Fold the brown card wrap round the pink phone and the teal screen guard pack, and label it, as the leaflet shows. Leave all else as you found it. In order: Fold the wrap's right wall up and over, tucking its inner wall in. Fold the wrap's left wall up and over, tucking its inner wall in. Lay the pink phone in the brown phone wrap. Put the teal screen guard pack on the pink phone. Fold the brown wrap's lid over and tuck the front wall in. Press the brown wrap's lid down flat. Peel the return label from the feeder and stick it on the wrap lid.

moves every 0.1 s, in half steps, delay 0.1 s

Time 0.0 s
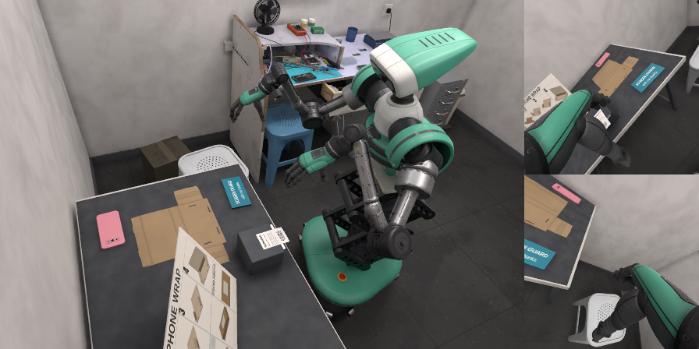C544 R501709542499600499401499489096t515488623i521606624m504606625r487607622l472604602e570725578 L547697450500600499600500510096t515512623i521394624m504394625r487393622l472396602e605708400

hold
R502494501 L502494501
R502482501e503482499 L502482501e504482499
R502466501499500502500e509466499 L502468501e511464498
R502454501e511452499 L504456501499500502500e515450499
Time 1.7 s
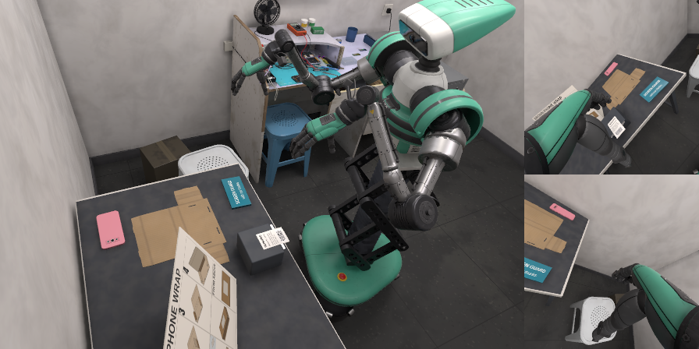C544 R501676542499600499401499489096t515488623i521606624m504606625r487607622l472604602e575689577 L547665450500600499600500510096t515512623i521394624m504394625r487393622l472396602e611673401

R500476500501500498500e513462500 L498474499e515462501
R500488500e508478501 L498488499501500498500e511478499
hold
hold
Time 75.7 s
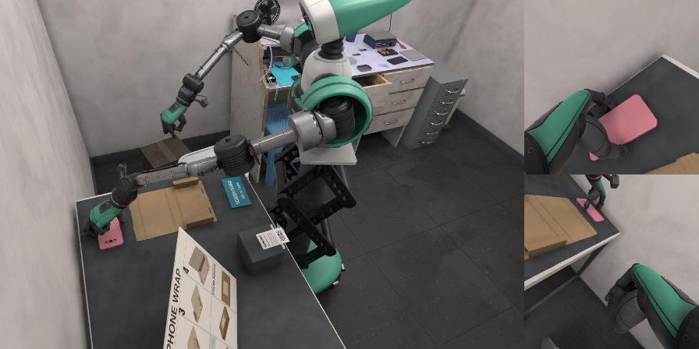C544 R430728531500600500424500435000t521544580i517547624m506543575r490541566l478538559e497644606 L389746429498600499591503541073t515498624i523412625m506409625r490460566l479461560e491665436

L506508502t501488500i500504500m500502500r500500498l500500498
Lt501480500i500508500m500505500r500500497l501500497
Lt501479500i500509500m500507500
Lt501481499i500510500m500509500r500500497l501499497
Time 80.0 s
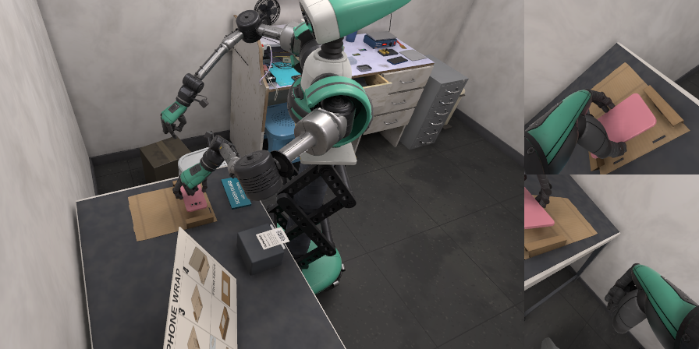C544 R430728531500600500424500435000t521544580i517547624m506543575r490541566l478538559e497644606 L453734463500600500593501536067t515494625i524413625m506412625r490458556l478459551e506648400

hold
L497518501500498500500
L494538500500496500500
L496544501
L497538501
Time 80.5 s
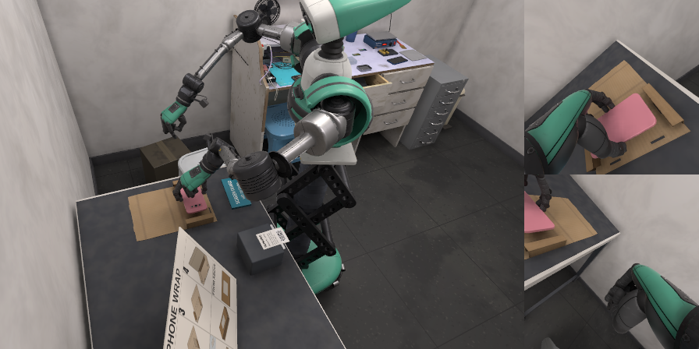C544 R430728531500600500424500435000t521544580i517547624m506543575r490541566l478538559e497644606 L452739463500600500593500537067t515494625i524413625m506412625r490458556l478459551e505652402

L498532499
L500524500
L502512501
hold
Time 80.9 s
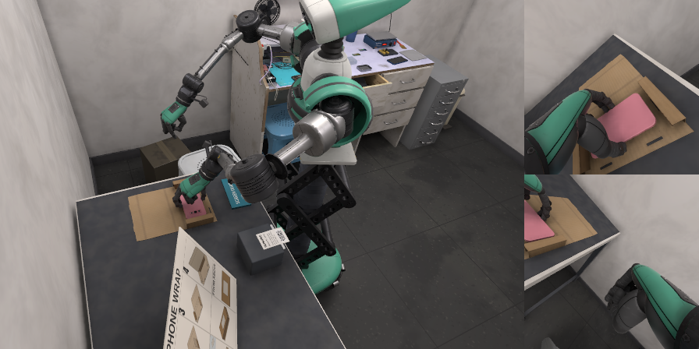C544 R430728531500600500424500435000t521544580i517547624m506543575r490541566l478538559e497644606 L452746463500600500593500537067t515494625i524413625m506412625r490458556l478459551e504655404

hold
L501502498
L500504500
hold
hold
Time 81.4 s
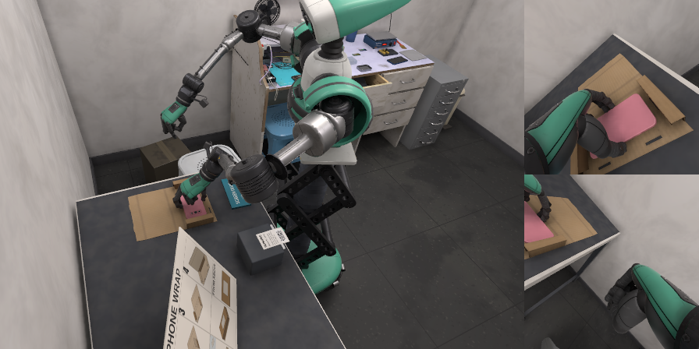C544 R430728531500600500424500435000t521544580i517547624m506543575r490541566l478538559e497644606 L452746463499600499593501537067t515494625i524413625m506412625r490458556l478459551e504655404

Lt501486499i499509500m500504500r500499500
L501502498t500495500i500503500m500501500
Lt500501500i500499500m500499500r500501500
Lt500501500i500498500m500498500r500501500
L500500500t500501500i500498500m500497500
L500496500t500502500i500498500m500497500
L500476500t500505500i500494500m500493501r500500501l500501501e499482496
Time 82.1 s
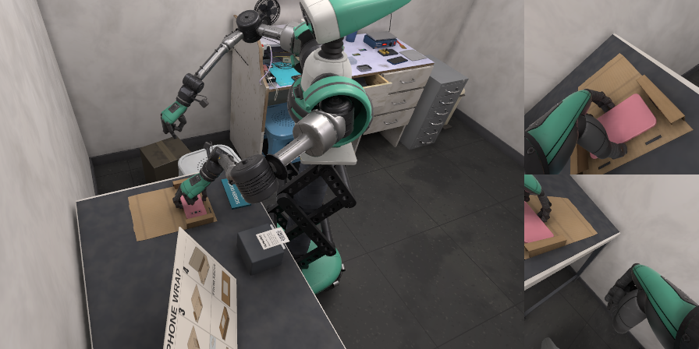C544 R430728531500600500424500435000t521544580i517547624m506543575r490541566l478538559e497644606 L452746463499600499593501537072t515496624i524410625m507409624r490458556l478459551e504655404

L498450499t500508500i500491500m500491501r500502503l501502503e502468488
L500432500t500507500i500493500m500494501r500501506l500502505
L500428500r500501504
L500452500r500500503l500500502
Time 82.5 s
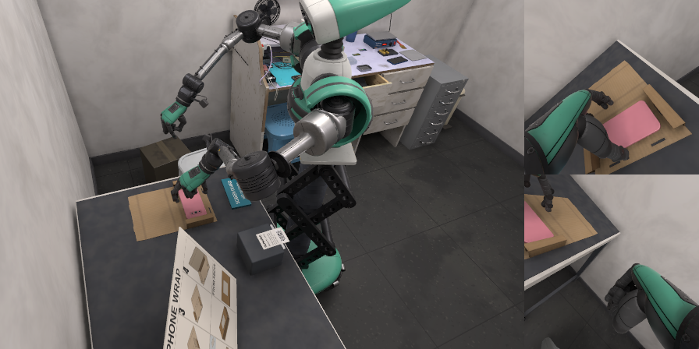C544 R430728531500600500424500435000t521544580i517547624m506543575r490541566l478538559e497644606 L452733463499600500593501537088t515505624i524402625m507402626r490460561l478461555e506649400

Lr500500502l501500502
Lr500500502
Lr500500502
Lr500500502l500500502
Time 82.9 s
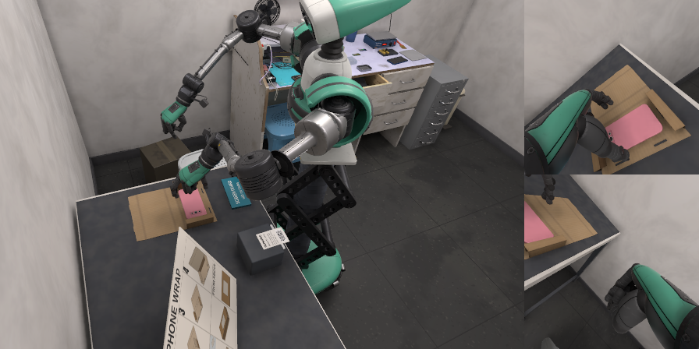C544 R430728531500600500424500435000t521544580i517547624m506543575r490541566l478538559e497644606 L452731463500600500593501537088t515505624i524401625m507402626r490460564l479461557e506648400

Lr500500502
Lr500500502l500500502 B498498500
B491491500
B482482500
L506494506 B477477501
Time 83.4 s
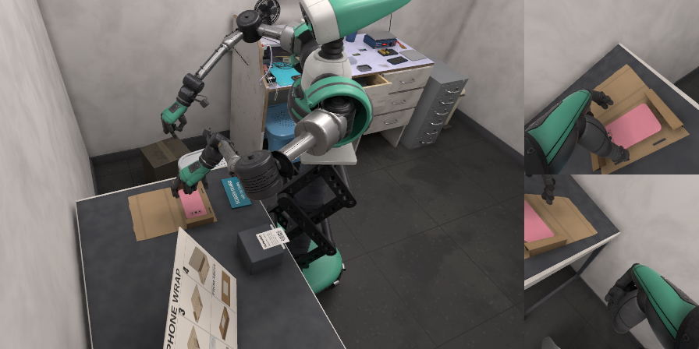C544 R431728532501600501424501435000t521544580i517547624m506543575r490541566l478538559e501644610 L454732464500600500593500537088t515505624i524401625m507402626r490460566l478461559e510648404

B478477501
B484483501
B492492501
hold
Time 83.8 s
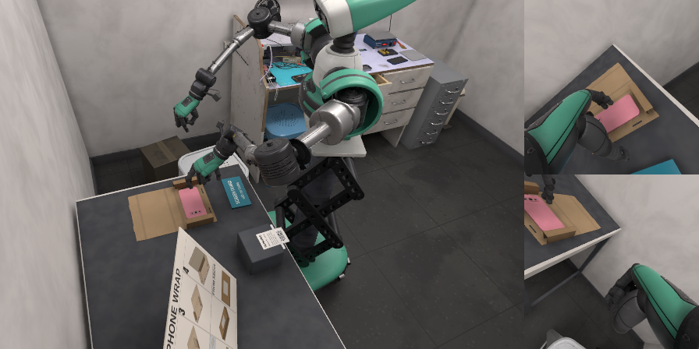C544 R441727543499600499424499435000t521544580i517547624m506543575r490541566l478538559e507644617 L464730475499600499593501538088t515505624i524401625m507402626r490460566l479461560e517648411

hold
hold
hold
hold
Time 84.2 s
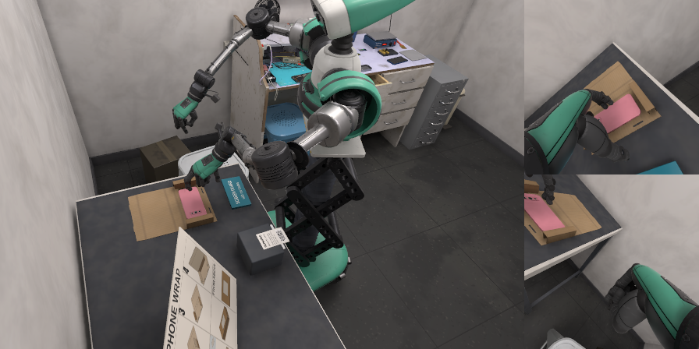C544 R440728541500600500424500435000t521544580i517547624m506543575r490541566l478538559e507644617 L462732473500600500593500538088t515505624i524401625m507402626r490460566l479461560e517648411

hold
hold
hold
L535504504500502500500t500503500i500497500m500497500
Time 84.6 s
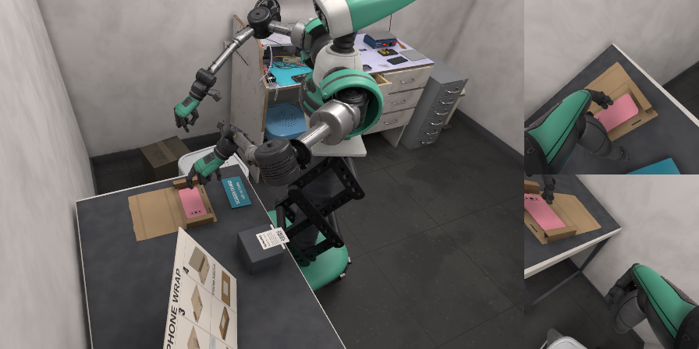C544 R440728541500600500424500435000t521544580i517547624m506543575r490541566l478538559e507644617 L463731473500600500593501538088t515505624i524401625m507402626r490460566l479461560e517648411

L572506512500504500500
L588506514499504502500e515508488
L587508513500504500500
L585510512500504500500
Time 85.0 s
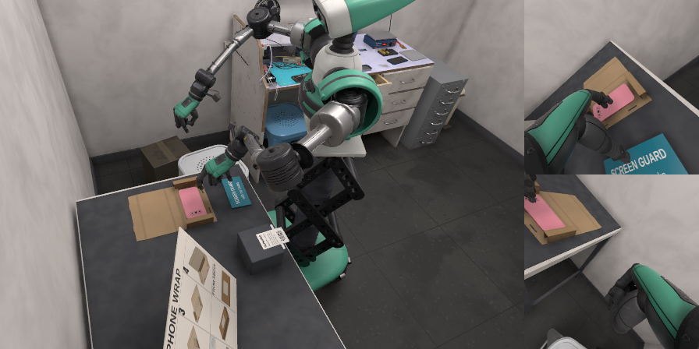C544 R440728541500600500424500435000t521544580i517547624m506543575r490541566l478538559e507644617 L477733475499600500594501535094t515508624i524398625m507399626r490460566l479461560e520650408

L577510510500504500500
L548504508
L518502504
hold
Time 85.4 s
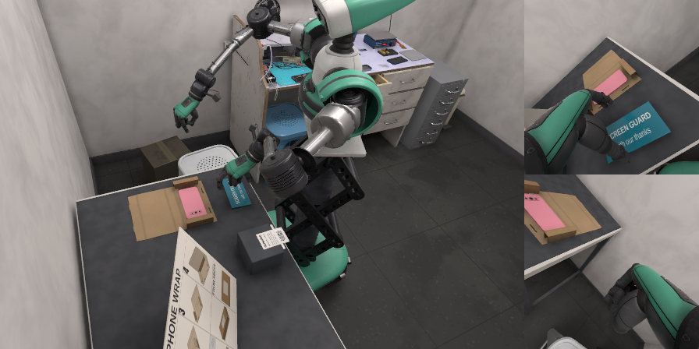C544 R440728541500600500424500435000t521544580i517547624m506543575r490541566l478538559e507644617 L490734477498600500594502533094t515508624i524398625m507399626r490460566l479461560e522653407

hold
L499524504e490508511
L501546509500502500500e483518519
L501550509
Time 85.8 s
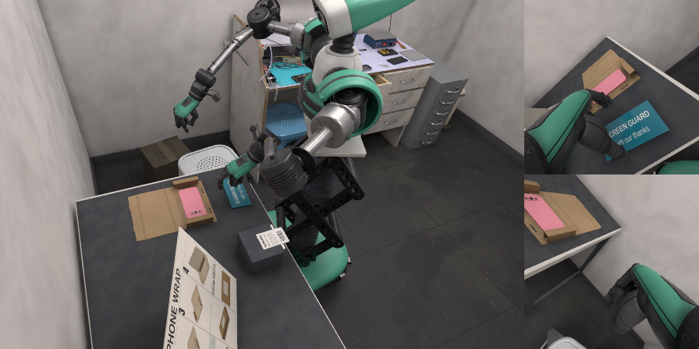C544 R440728541500600500424500435000t521544580i517547624m506543575r490541566l478538559e507644617 L490738478499600500594501533094t515508624i524398625m507399626r490460566l479461560e520655410

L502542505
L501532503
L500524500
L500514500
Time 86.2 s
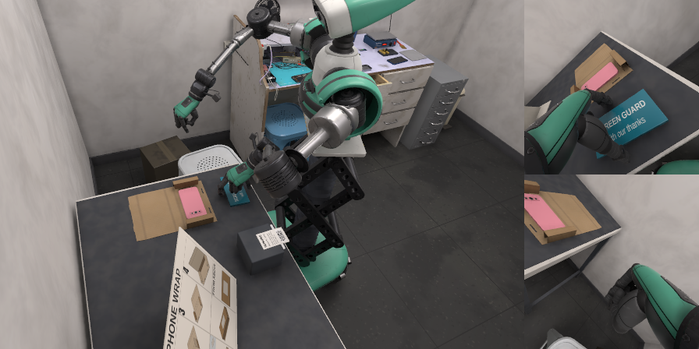C544 R440728541500600500424500435000t521544580i517547624m506543575r490541566l478538559e507644617 L490747479499600499595501532094t515508624i524398625m507399626r490460566l479461560e519659412

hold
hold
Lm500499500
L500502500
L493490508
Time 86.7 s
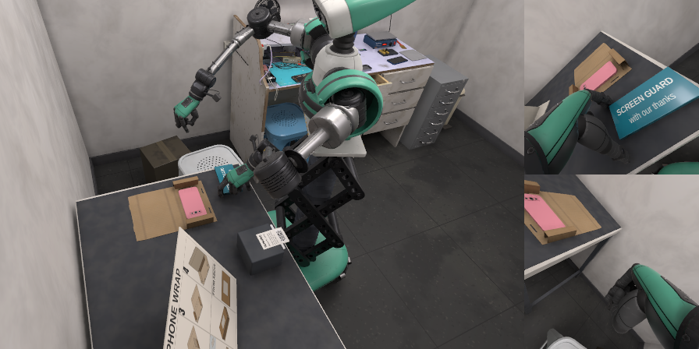C544 R440728541500600500424500435000t521544580i517547624m506543575r490541566l478538559e507644617 L490747479498600499595503532094t515508624i524398625m506399625r490460566l479461560e519659412

L485476518
L477474535e476490521
L475482547501502498500e467496535
L475492553501504498500e467506541
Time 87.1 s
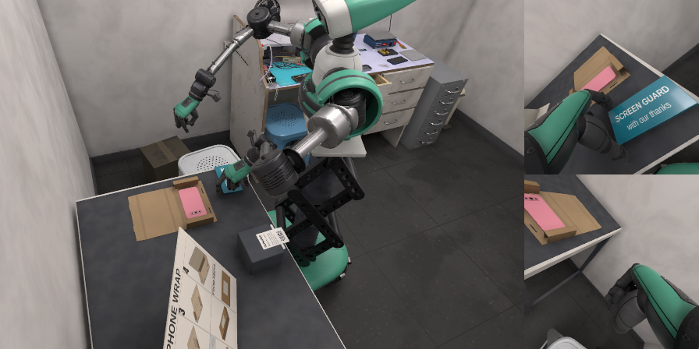C544 R440728541500600500424500435000t521544580i517547624m506543575r490541566l478538559e507644617 L486743484498600500595502532095t515508624i524398625m506398625r490460566l479461560e514658417

L479502550e470512543
L484512541
L490518528
L495522515
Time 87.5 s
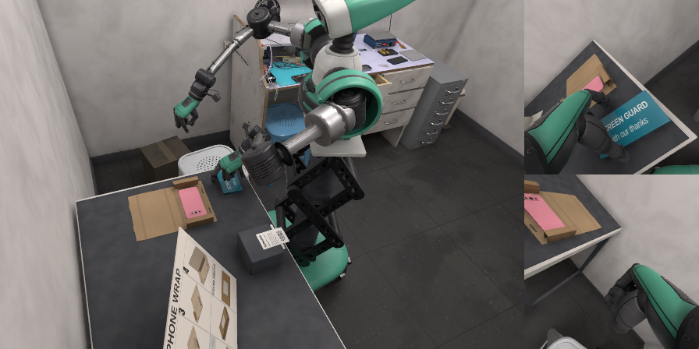C544 R440728541500600500424500435000t521544580i517547624m506543575r490541566l478538559e507644617 L482745494500600500595501531095t515508624i524398625m506398625r490460566l479461560e509661425

L498520506
L501512503
hold
Lm501501501
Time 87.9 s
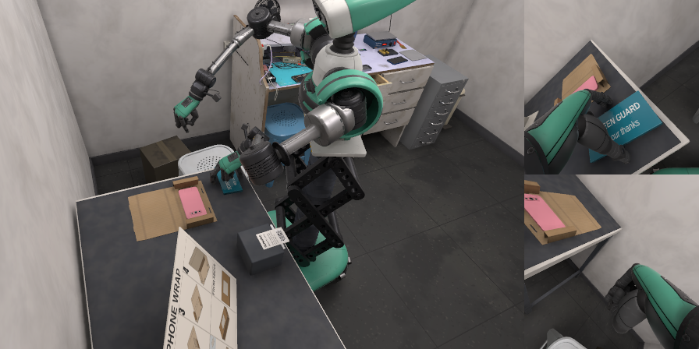C544 R440728541500600500424500435000t521544580i517547624m506543575r490541566l478538559e507644617 L482747496498600499595502531095t515508624i524398625m506398624r490460566l479461560e509663427

hold
Lt500498500i500504500m501505501
Lt500492500i500509500m501510501
L501508498t500489500i500512500m501514501
Lt500489500i500512500
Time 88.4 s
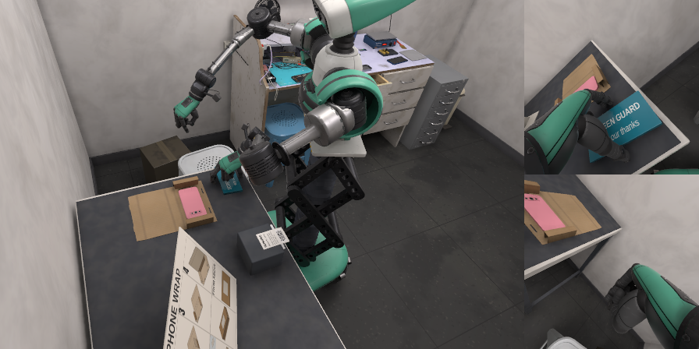C544 R440728541500600500424500435000t521544580i517547624m506543575r490541566l478538559e507644617 L482747496498600499595502531086t515503625i524405625m506399624r490460566l479461560e509663427

Lt500490500i500505500m500514501
L506508502t500495500i500505500
Lt501500500i499500500
Lt501501500m501513500
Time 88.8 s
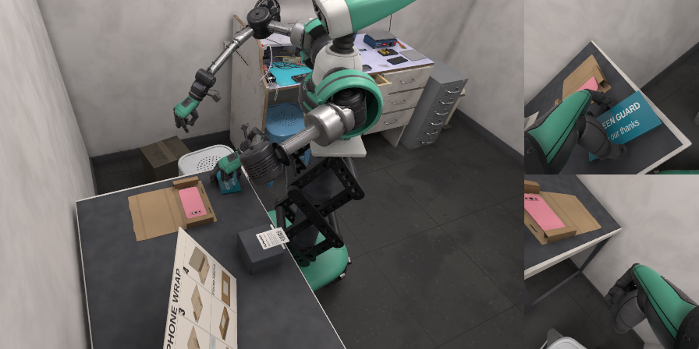C544 R440728541500600500424500435000t521544580i517547624m506543575r490541566l478538559e507644617 L481747496497600499595503531076t514498624i524412625m506402625r490460566l479461560e509663427

hold
L508506501t501495500i500503500m500502500
L508496501t501488500i500507500m500502501r500500498l500500498
L506482500t501481500i500510500m499505501r500500497l501500497
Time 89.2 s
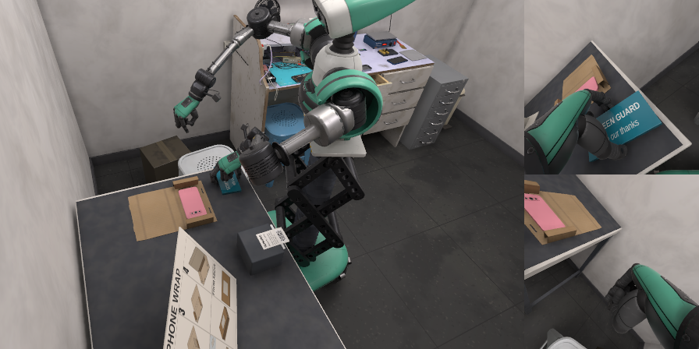C544 R440728541500600500424500435000t521544580i517547624m506543575r490541566l478538559e507644617 L481747496498600499595502531074t515497624i523411625m506405624r490460566l479461560e509663426

L500464500m500508500e497478490
L500452500t501482500i499513500m500508500r500500497l501499497e498472489
L500440500t501482499i499515500r500500497e498470487
L499436497l501499498e501468485
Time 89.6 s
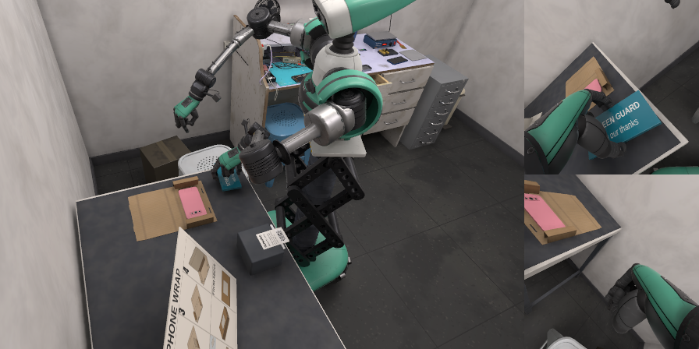C544 R440728541500600500424500435000t521544580i517547624m506543575r490541566l478538559e507644617 L482739496499600500595501531069t514494625i524411625m506410625r490460562l479461556e509658424

L501460498r500500497l500500498
L500484500
Lt502482499r500499497l500500498
hold
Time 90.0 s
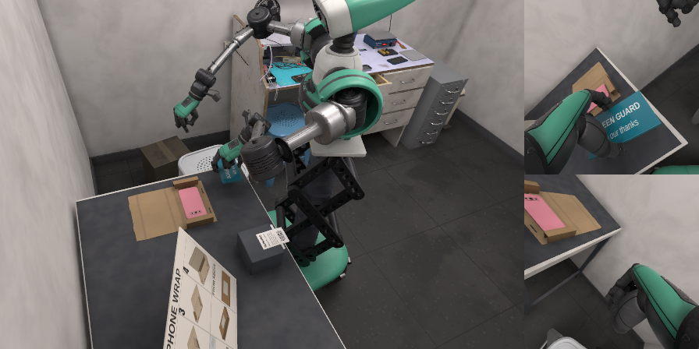C544 R440728541500600500424500435000t521544580i517547624m506543575r490541566l478538559e507644617 L482732496499600500595501531068t514494624i524412625m506410625r490460559l479460553e509655423

L495500496
L471502469500498500500r500499498l500499499
L445504439500496500500
L433504424500494500500
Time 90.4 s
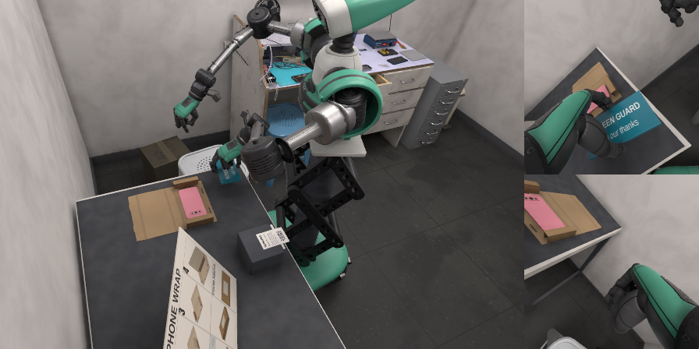C544 R440728542500600500424500435000t521544580i517547624m506543575r490541566l478538559e507644617 L478732491499600500595501532068t514494624i524412625m506410625r490459557l479459552e512653418

L432502421499492502500t503481499r499499499l500499499e528478461
L431502423499492502500e524478468
L431502425500494500500e522484474
L431504423500494500500e520488477
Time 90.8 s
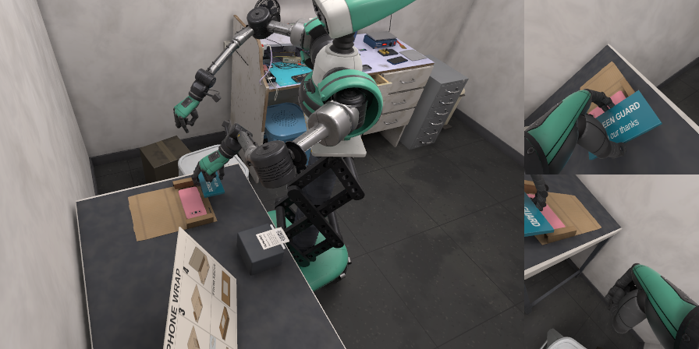C544 R440728541500600500424500435000t521544580i517547624m506543575r490541566l478538559e507644617 L463733475499600500593501537068t515494625i524412625m506410625r490458556l478458551e517649411

L436502427499492502500e517490482
L461500455
hold
L500500500
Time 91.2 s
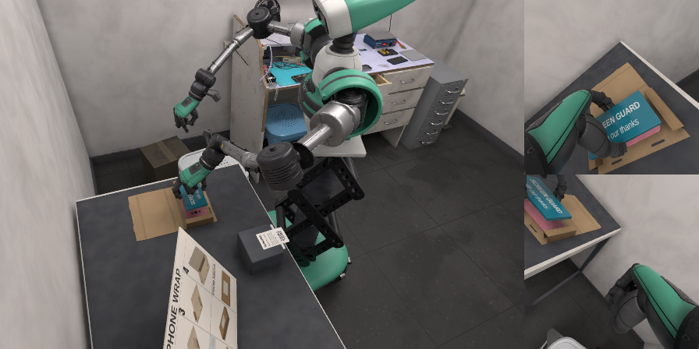C544 R440728541500600500424500435000t521544580i517547624m506543575r490541566l478538559e507644617 L452734462499600500592501540068t515494625i524412625m506410625r490458556l478458551e519648409

hold
hold
hold
L503518499500502500500
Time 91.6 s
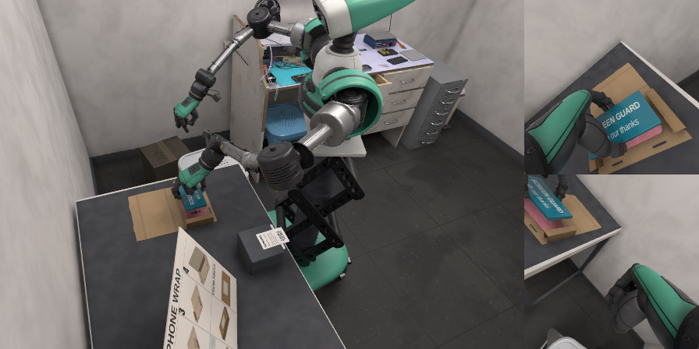C544 R440728541500600500424500435000t521544580i517547624m506543575r490541566l478538559e507644617 L452734463499600499592501540068t515494625i524412625m506410625r490458556l478458551e519648409

L503536497
L503538497
L503532497
L503528499
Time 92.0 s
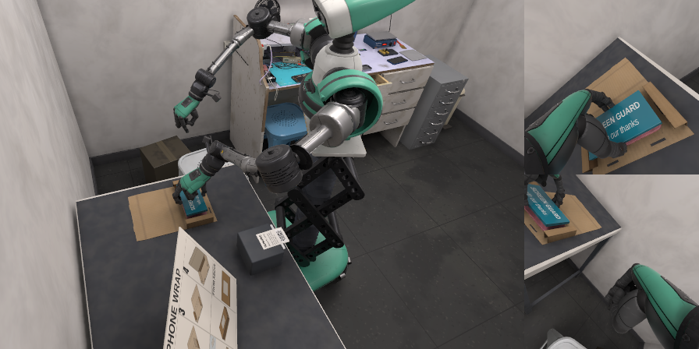C544 R440728541500600500424500435000t521544580i517547624m506543575r490541566l478538559e507644617 L452741462499600499592501539068t515494625i524412625m506410625r490458556l478458551e519652410

L503522499
L500510500t501481499r500499500
hold
hold
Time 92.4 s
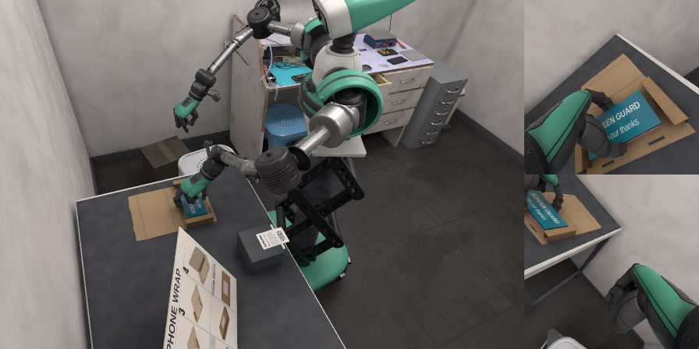C544 R440728541500600500424500435000t521544580i517547624m506543575r490541566l478538559e507644617 L452744462499600499592501539068t515494625i524412625m506410625r490457556l478458551e518653411

L500504500
L500506500
hold
hold
hold
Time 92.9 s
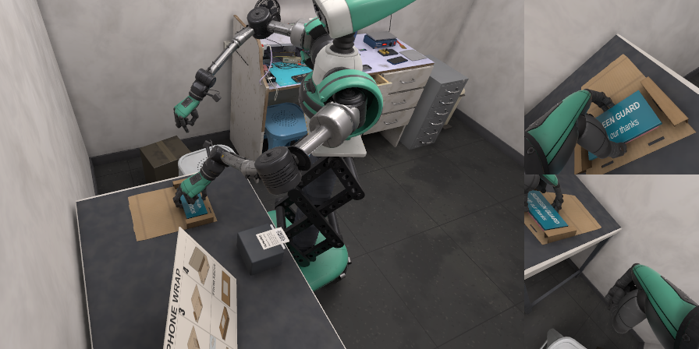C544 R440728541500600500424500435000t521544580i517547624m506543575r490541566l478538559e507644617 L452744462499600499592502539069t515495624i524412625m506410625r490457556l478458551e518654411

L500502500t500491500i499507500m500502500
Lt501500500i500500501m500500501
Lt500501500i500499500m500499500
L502500501t500501500i500498500m500498500
Lt500501500m500498499
L500496500t500502500i500498500m500497500
L500478500t500508500i500492500m500493500r500501504l500501503e502484494
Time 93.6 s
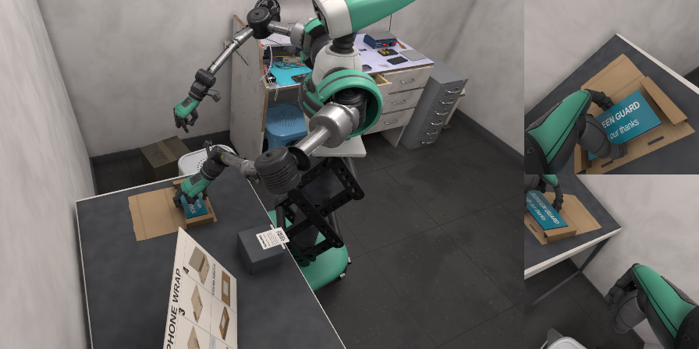C544 R440728541500600500424500435000t521544580i517547624m506543575r490541566l478538559e507644617 L452744462499600499592501539074t515498624i524409626m506408625r490457556l478458551e518654411

L500458500i500493500m500494500e503474491
L499440497r500502507l501502506
L501438498l500501503
L500458500r500499503l500500503
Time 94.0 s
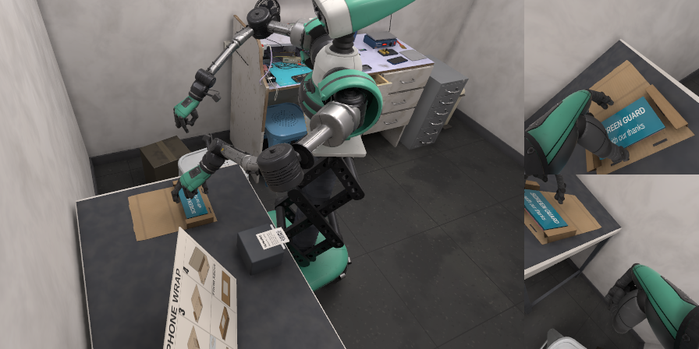C544 R440728541500600500424500435000t521544580i517547624m506543575r490541566l478538559e507644617 L453733462499600499592501540088t515505624i524402626m506402625r490459563l478460556e520648408

Lr500500502l500500502
Lr500500502
hold
Ll501500501
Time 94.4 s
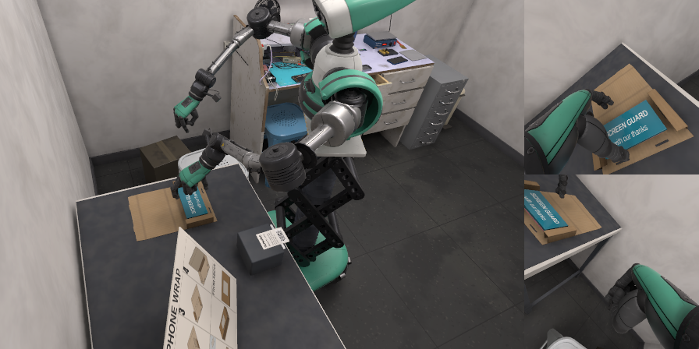C544 R440728541500600500424500435000t521544580i517547624m506543575r490541566l478538559e507644617 L452731462499600499592501540088t515505624i524402626m506402625r490459565l478460558e521648407

Li498498500m500506500
Lt501503500i496496500m499527493
Lt500505499i493494499m499549471l500501501
Lt500506499i493495498m500545455r500501501
Lm501526462
